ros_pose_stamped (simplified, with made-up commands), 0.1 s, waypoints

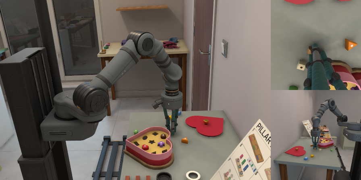R 484 152 21, 0 0 -100, 93 -38 0, 18. Base. Camera 404 -950 696, -7 92 -38, 100 5 -6
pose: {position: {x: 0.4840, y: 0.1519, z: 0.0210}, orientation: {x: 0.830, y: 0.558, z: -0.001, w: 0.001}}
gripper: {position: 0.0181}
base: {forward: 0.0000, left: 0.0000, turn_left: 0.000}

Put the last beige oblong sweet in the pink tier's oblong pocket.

pose: {position: {x: 0.4843, y: 0.1520, z: 0.0222}, orientation: {x: 0.828, y: 0.561, z: 0.000, w: 0.001}}
gripper: {position: 0.0134}
base: {forward: 0.0000, left: -0.0005, turn_left: 0.000}
